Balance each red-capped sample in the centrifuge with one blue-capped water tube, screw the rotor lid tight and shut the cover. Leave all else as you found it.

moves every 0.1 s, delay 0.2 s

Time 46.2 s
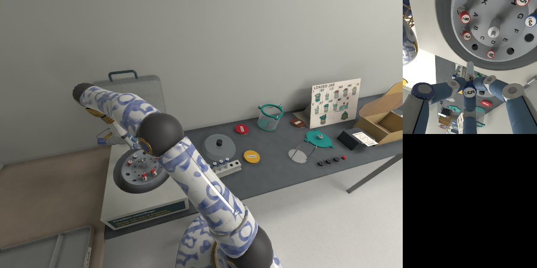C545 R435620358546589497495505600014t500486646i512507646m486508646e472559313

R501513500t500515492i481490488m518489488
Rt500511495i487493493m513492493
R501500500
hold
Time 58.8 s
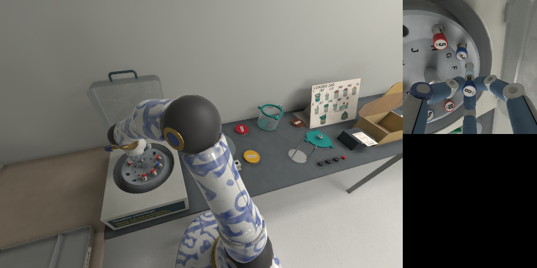C545 R424639368486587547532459585014t500484646i513507646m487507647e491540301

R497517509
R498513507
R499508505t500506498i494496497m507495497
Rt500501500i499500500m501500500
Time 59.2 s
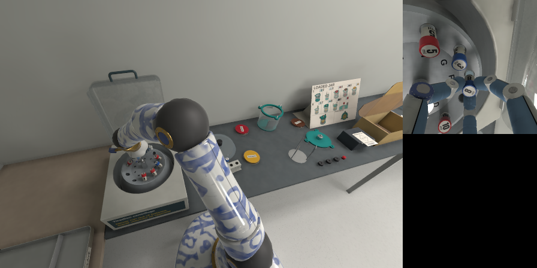C545 R423647372487587547532459585014t500484646i513507646m487507647e486545306

Rt500499500i501501500m499501500
Rt500499500i501501500m499501500
Rt500498499i502501499m498501499
Rt500497500i502501500
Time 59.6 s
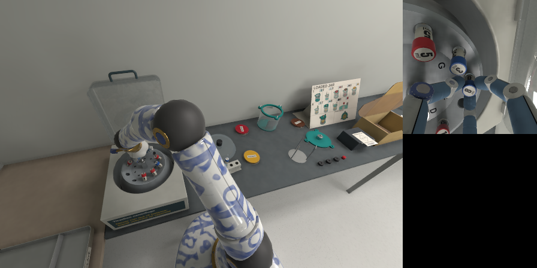C545 R423649373486587547532459585017t500483647i514508647m486508647e485546307

Ri503501500m497501500
Ri503501500m497502500
Ri502501500
hold
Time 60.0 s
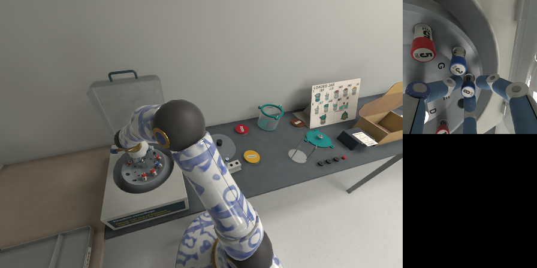C545 R423649373486587547532459585022t500480646i516509646m483509647e485546307

Ri501501500
Rt500499500
hold
R501495498
R502487493
R504476488
R504468487498500499500
